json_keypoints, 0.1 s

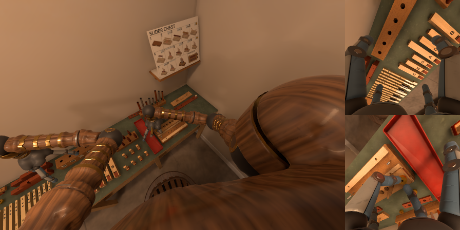R 547 -99 849, 2 -8 -100, 95 31 -1, 15, tips 0 -18 175, 134 0 167, 0 16 175, -138 0 165. L 536 540 981, 0 0 -100, 0 -100 0, 195, tips 0 110 179, 110 0 179, 0 -110 179, -110 0 179. Base. Head -25 56. Camera 100 -34 1715, 50 -23 -83, -42 -91 0
{"right": {"points": [544.4, -89.4, 968.9, 530.3, -104.5, 849.5, 563.3, -93.6, 849.2], "thumb": [0.0, -18.2, 175.1], "index": [133.9, 0.0, 167.3], "middle": [-0.3, 16.1, 175.0], "ring": [-137.7, 0.1, 164.6]}, "left": {"points": [536.6, 540.1, 1100.8, 536.3, 432.5, 980.6, 536.4, 647.9, 980.9], "thumb": [0.0, 109.7, 178.8], "index": [109.8, 0.0, 178.8], "middle": [0.0, -109.8, 178.8], "ring": [-109.8, 0.0, 178.8]}, "base": [0.0, 0.0, 0.000], "head": [-0.438, 0.980]}

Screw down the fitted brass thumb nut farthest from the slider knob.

{"right": {"points": [542.5, -83.9, 964.2, 516.7, -100.6, 844.4, 573.8, -82.5, 844.6], "thumb": [0.0, -31.3, 179.7], "index": [145.7, 0.0, 157.8], "middle": [0.0, 28.5, 179.2], "ring": [-146.0, 0.1, 157.8]}, "left": {"points": [536.6, 542.1, 1099.5, 536.3, 434.5, 979.5, 536.3, 649.9, 979.6]}, "base": [-0.1, 0.7, 0.002], "head": [-0.435, 0.980]}
